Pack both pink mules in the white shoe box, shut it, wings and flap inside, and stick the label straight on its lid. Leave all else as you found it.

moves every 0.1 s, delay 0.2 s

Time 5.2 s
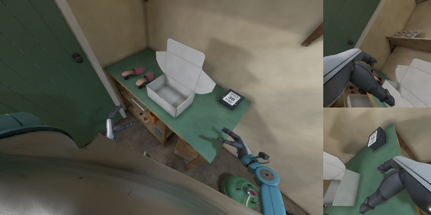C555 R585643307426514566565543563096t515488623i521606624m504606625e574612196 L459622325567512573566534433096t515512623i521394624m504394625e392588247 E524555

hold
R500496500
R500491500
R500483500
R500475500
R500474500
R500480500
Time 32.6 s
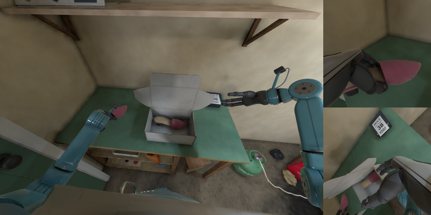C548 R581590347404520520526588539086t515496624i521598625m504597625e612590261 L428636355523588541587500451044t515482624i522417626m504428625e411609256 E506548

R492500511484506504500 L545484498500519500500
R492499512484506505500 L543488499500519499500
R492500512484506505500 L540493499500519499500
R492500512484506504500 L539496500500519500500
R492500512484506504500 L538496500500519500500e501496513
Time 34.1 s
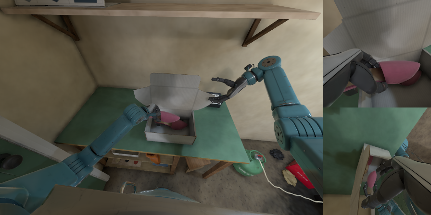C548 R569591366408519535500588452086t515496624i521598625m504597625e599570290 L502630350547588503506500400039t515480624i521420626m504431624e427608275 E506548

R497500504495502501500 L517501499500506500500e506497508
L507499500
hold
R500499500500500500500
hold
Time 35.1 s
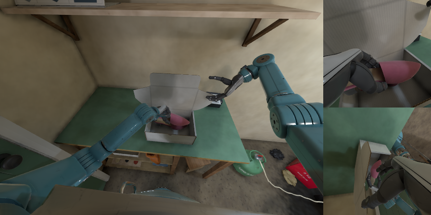C548 R567591369409521537495582442086t515496624i521598625m504597625e593562295 L513633348547588496494499400038t515480624i522420626m504432625e434607280 E506548

R488500505 L504539492494500501500
R492500504 L502540494494500501500
L501538497496500500500
L501535498497500500500
R500500500 L501528499t503488498
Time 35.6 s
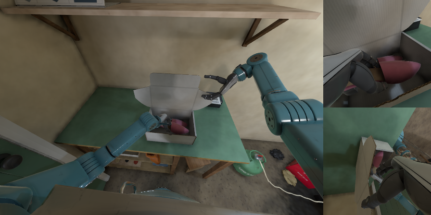C548 R562591371409521537495582442086t515496624i521598625m504597625e590561297 L515649345546588488494489401038t515480624i522420626m504432625e437609276 E506548

L500520499
L500513500
L499508500
hold
hold
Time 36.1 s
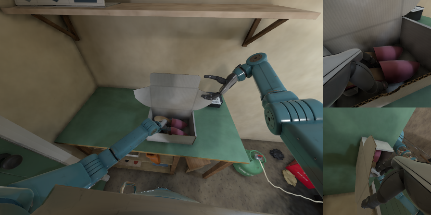C548 R561591371409521537495582442086t515496624i521598625m504597625e590561297 L515662344546588485494487401038t516479624i522420626m504432625e440610275 E506548

R495498502t500503500i500497500m500497500 L500501500499500500500t501491498i499507499
R488496505t500505500i500492500m500492500 Lt500497500i500502500m500501500
R479496506501500500500t500505500i500490500m500495500 L500501500t500501500i500499500m500499500
R474497506503499499500t500505500i500495500m500495500 Lt500501500i500499500
R477499504508497498500t500505500i500496500m500496500 Lt500501500i500498500m500498500
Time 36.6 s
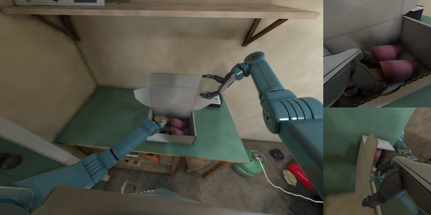C548 R558590372409521537495582443077t515500624i521592625m504592625e589560298 L515663344546588485494487401039t516480624i522420626m505432625e440610275 E506548

R482501501512495497500t500502500i500500499m500499500 Lt500502500i500498500m500497500
R490502498516494497500t500504500i500496500m500499500 Lt500506500i500495500m500491500
R496502496518493497500t500502500i500499500m500498500 Lt500510500i500489500m500486500
R500502494518494497500t500504500i500497500m500498500 Lt499509500m499483500
R500503494518496497500t500501500i500501500 L500499501i499496500m499483499
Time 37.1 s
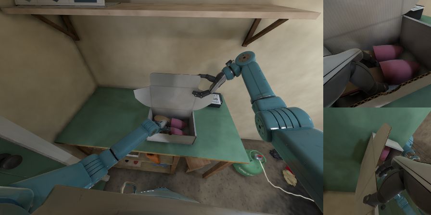C548 R549589373408518534503592460068t515505624i521586625m504589625e587568296 L515663344546588485494486401049t516485624i522415626m505426625e440610275 E506548

R499503494519498497500 L499495501i499502500
R500503493519499498500t499501500 L497489503m500493499
R500504493520500498500e513524476 L495480506i500504500m500500501e491496507
R499506494520500498500 L493473508i500504500m500502501e489494510
R500507494520500498500t496502500i502502500 L490466511501500500500m500505501
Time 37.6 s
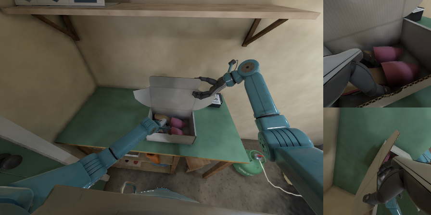C548 R548590369407512534510599493066t517506624i520586625m504587625e592581287 L514660345546588485494486401068t515492624i521410626m504408624e439610276 E506548

R500508494520500498500 L488462514503500500500m500505500
R499510495521500498500t494503500i503504501 L485459516504500499500m500504500
R499513495521500499500 L482459515503500498500
R500516495520500499500t493504500i504506501 L476462511502499495500
R500518495520501498500i504506500 L469467506501498492500m500501500
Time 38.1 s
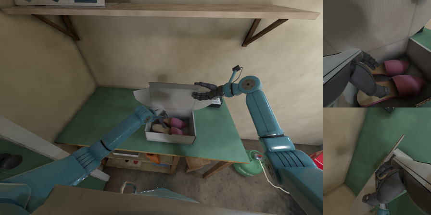C548 R548593366407503536514595528065t518505624i520584626m504587625e597592275 L508641352547588489494491401064t515492624i521414626m504413625e433606281 E506548

R500521496518501498500t495505500i503506499 L462472501500498489500
R500524498514501499500t497504500i501506499 L458475497499497488500
R500527500t500506500i499501500m500498500 L458477495499497487500
R500528502t500507500i499499500 L461479495499497487500
R501529503496500500500 L470484497499498490500e471491486
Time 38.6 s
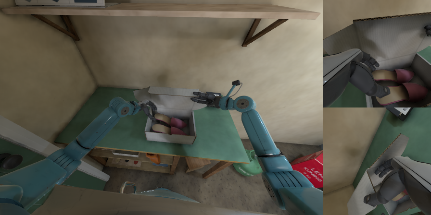C548 R548600364407495536516583553066t515506624i522586626m504587625e595601263 L493625353559580492496493400063t515492624i521414626m504414625e418603278 E506548

R501528504491500501500t499502500i500500499m500501500 L480489498499499494500
R501526505489500501500i500501500 L490494500
R501522505490500501500t499503500 L497499500500500499500
R501517504492500500500t498507500
R501512502t498509501
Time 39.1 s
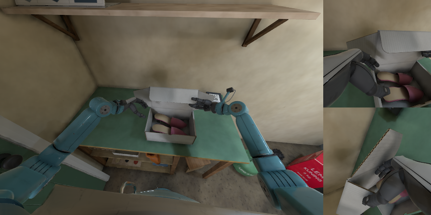C548 R548614365407497536515588545070t516501624i521586625m504587625e593603263 L479617351571570493499492400063t515492624i521414626m504414625e405600271 E506548

R500507501t498510501
R500504501t499510501
Rt499510500
Rt499510500
hold
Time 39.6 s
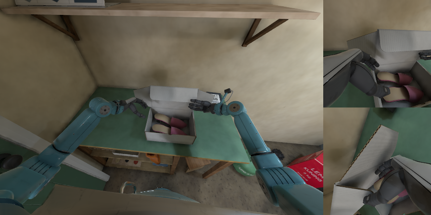C548 R548617366407499536515590541067t515504625i521586626m504587625e592602265 L479617351571570494499492400063t515492624i521414626m504414625e405600271 E506548

hold
R501502500t499506500m500499500 Li500499500
R503500498t500501500i500495500m500494500 Lt500494500i500505500m500506500
R507498495500500500500t500499500i500489500m500488500 Lt500488500i500510500m500512500
R513494489502500500500t501499500i500489500m500488500 Lt500488500i500510500m500512500
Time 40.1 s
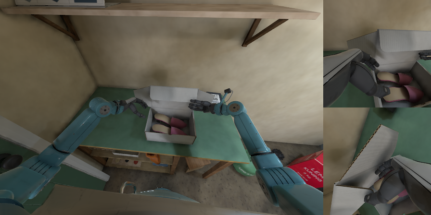C548 R548617365407499536515590541064t514508625i521586626m504587625e592602265 L479617351571570494499492400063t515492624i521413626m504414625e405600271 E506548

R519492485505500500500t501500500i500489500m500490500 Lt500490500i500511500m500505500
R529491482508501499500t501505500i500502500m500503500 Lt500497500i500506500m500505500
R536491481510500499500t501513499i500498499m500501499 Lt500498500i500505500
R541491482513499498500t501518499i500495499m500498499 Lm500502500
R541492486516497498500t500501500i500496500m500497500 Lt500494499i500505499m500502499
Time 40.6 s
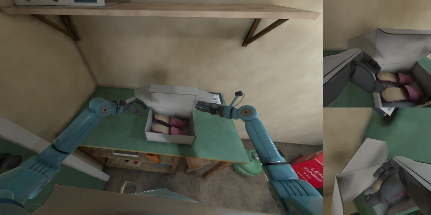C548 R558613358407497537517586549053t515507624i521575626m504576625e597603257 L479617351571570494499492400037t515479624i521427626m504427625e405600271 E506548

R534494491516494496500t500501500i500498500m500496500 Lt500499500i500501500m500501500
R525495496515492494500t499503500 Li500499500
R517496501514490492500t500505500m500498500
R513496503513489491500t500505500 Lt500501500
R511496504513489490500i500498500 Lm500499500
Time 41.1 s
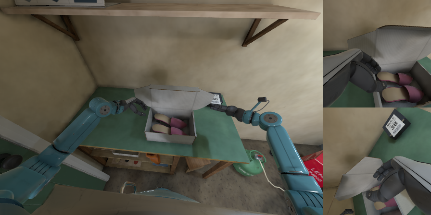C548 R575609352404496526516568571038t515518624i521571625m504572625e604602249 L479617351571570494499492400033t515477624i521429626m504429625e405600271 E506548

R510496504514489490500t500506499i500495499m500498499
R509496503514488490500t500501500i499500500m500500501
R509496503513488490500t500505500i500498500m500498500 L499500501
R510496504513489490500t500499501i500503501m500501501 L494498504500499498500
R510495504513489491500 L486494509499499495500
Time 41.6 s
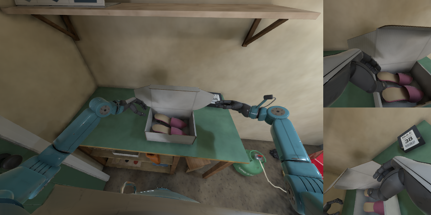C548 R581608353401509506510546588031t515523624i521569625m504571625e605597258 L479617351571570494499492400034t515478624i521428626m504428625e405600271 E506548

R509495503513489491500 L476490516499498491500
R509496504513489490500 L467487522499497488500
R509496506513493490500t500499500 L461485526499497486500
R508496510513497491500 L459483528500497485500
R508497515512504492500 L460484530501497486500
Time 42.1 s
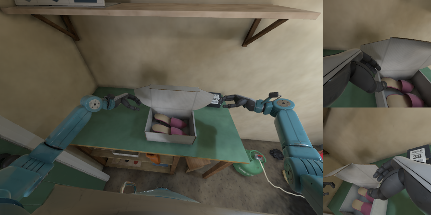C548 R586606355404526491498523597033t515523625i521571626m504571625e607590268 L468612359580559495501491400034t515478624i521428626m504428625e401597271 E506548

R507498519511510493500 L464486531503497488500
R506499521510514494500 L475491535506498492500
R503500521510515494500 L486497537509499496500
R497503518509514495500 L499503531511498499500
R491505513508513497500 L508507522510497501500
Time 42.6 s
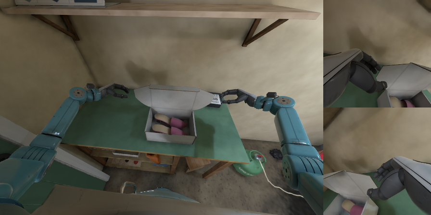C548 R589605363408539507510504599034t515522625i521571626m504571625e606590269 L452605374591542501503495400034t515478624i521428626m504428625e402594278 E506548

R489505507506509499500 L511507511506496502500
R490504502503506499500 L510505503503496501500
R494503500 L507503499
L503502499501499500500
hold
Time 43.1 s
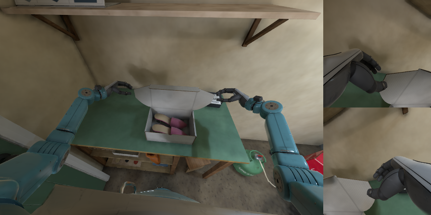C548 R586608370414542530529491595034t515522625i521571626m504571625e601597264 L454608384590541511508508401034t515478624i521428626m504428625e410596284 E506548

hold
hold
R497501501t500502500i500499500m500499500 L503501500t500495500i500505500m500505500
R494503502500501500500t500506499i500496499m500498499 L506503500500499500500t500496499i500504499m500501499
R489506502501502500500t500503500i500497500m500497500 L512506500500498500500t500498500i500503500m500502500
R485508502501503500500t500503500i500498500m500499500 L516508499500497500500t500499500i500502500
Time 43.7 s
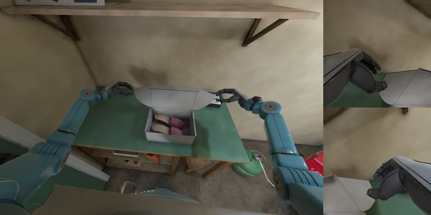C548 R585608370414542530529491595034t515522625i521571626m504571625e601598264 L455608384590541512509509401034t515478624i521429626m504428625e411597283 E506548

R484508503500503500500t500506499i500496500m500498500 L518508499500497500500t500495499i500504499m500503500
R484508503500503500500t500501500i500499500m500499500 L517508500500497500500t500501500i500501500m501500500
R487507502500503500500t500504499i500497499m500497499 L513507500500498500500t500496499i500503499m500502499
R491505501t500498500i500501500m500498500 L510505499500499500500t500501501i500498501m500501501
R496502501m500499500 L505502500500499500500t500498500i500501500m500501500
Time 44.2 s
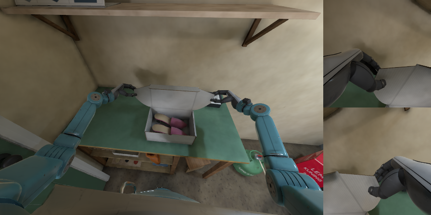C548 R578612372416542534534491594023t515529624i521566625m504568625e596601262 L463612384590541516513509401023t515472624i521435625m504432625e414600281 E506548

Rt500497501 Lt501494499i500504499m500502500
Lt500501500i500499500m500501500
hold
hold
Rt500506500i500496500m500496500 Lt500498501i500504500m500505500
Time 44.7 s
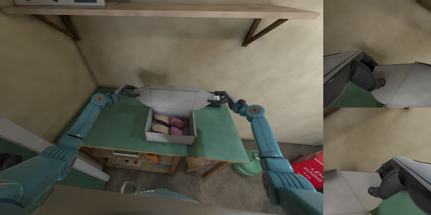C548 R576613372416542536535491593025t515527624i521567625m504567625e595602262 L465613384590541517514509401019t516470623i521437625m504433625e415600281 E506548

hold
Rt500506500i500496500m500495500 Lt500496500m500505500
Rt500505500i500496500m500495500 Lt500495500i500504500m500505500
Rt500505500i500496500m500495500 Lt500495500i500504500m500505500
Rt500505500i500496500m500495500 Li500504500m500505500
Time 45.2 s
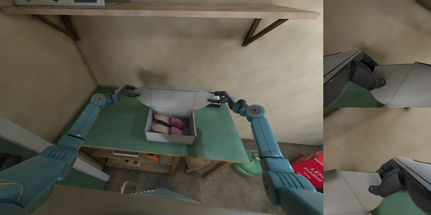C548 R576613372416542536535491593017t515531625i521564625m504563625e595602262 L465613384590541517514509401017t515470625i521438625m504438625e415600281 E506548

Rt500505500i500495500m500495500 Lt500495500i500505500m500505500
Rt500505500i500495500m500495500 Lt500495500i500504500m500505500
Rt500505500i500495500m500495500 Lt500495500i500505500m500505500
Ri500495500m500499500 Lt500495500i500505500m500504500
Rt500501499i500495500 Lt500498499i500501500m500501499
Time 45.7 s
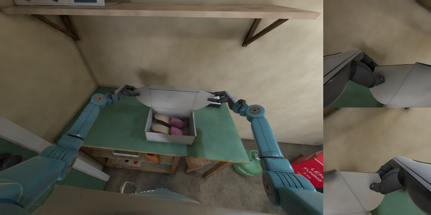C548 R576613372416542536535491593003t515538625i521557625m504556625e595602262 L465613384589541517514509401003t515463625i521444625m504445626e415600281 E506548

Rt500509497i500496498m500497498 Lt500491497i500504498m500503498
Rt501516494i499492496m500494497 Lt501484493i499508495m500506496
Rt502523491i499489494m500492496 Lt502480492i499511495m500508496
R500500499500502500500 L499500498500498500500
R499500496499504500500t502520492i499488495 L499500496499496500500
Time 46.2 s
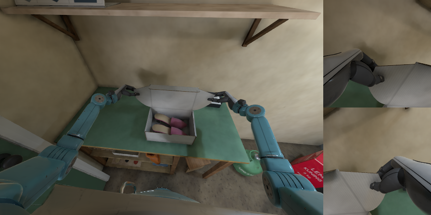C548 R576613372416542536535491593000t515540625i521554626m504555625e595602262 L465613384590541517514509401000t515461625i521447625m504447626e415600281 E506548

R498500491498508500500 L500501491498492500500
R496500487497512501500 L501501485497488500500
R493500483497514501500 L504500481497485500500
R489500481496516502500 L507500479496484499500
R486499481496517503500 L509499478495483498500
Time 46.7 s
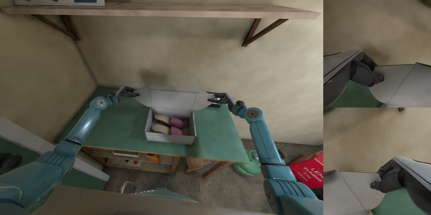C548 R575613369421542543545493589000t515542624i521554625m504555625e594605255 L465613381587542526525507403000t515460624i520447625m503447626e414603275 E506548

R484499482495517504500e460518480 L512499478494482497500e544523470
R482500483495516504500e461514483 L514500479494483497500e543518474
R481500484495516504500e462511486 L515500481494484496500e539512478
R482500487496513504500e467507489 L514500484495487496500e532508483
R486500492497509504500e476504494 L512500489496490497500e523504489
